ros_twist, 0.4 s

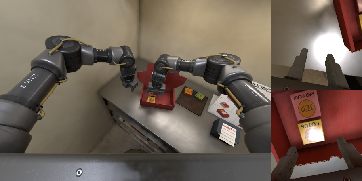R 537 -133 950, 1 0 -100, -16 -99 -1, 74. L 564 39 1001, 13 -2 -99, -67 -74 -7, 34. Base. Head 0 54. Camera 123 0 1593, 58 0 -81, 0 -100 0

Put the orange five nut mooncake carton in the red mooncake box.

right_twist: {linear: {x: -0.035, y: -0.210, z: 0.033}, angular: {x: -0.06, y: -0.10, z: 0.55}}
right_gripper: {position: 0.074}
left_twist: {linear: {x: 0.000, y: 0.000, z: 0.000}, angular: {x: 0.00, y: 0.00, z: 0.00}}
left_gripper: {position: 0.034}
cmd_vel: {linear: {x: 0.000, y: 0.000}, angular: {z: 0.000}}
head: {pan: 0.00, tilt: 0.00}
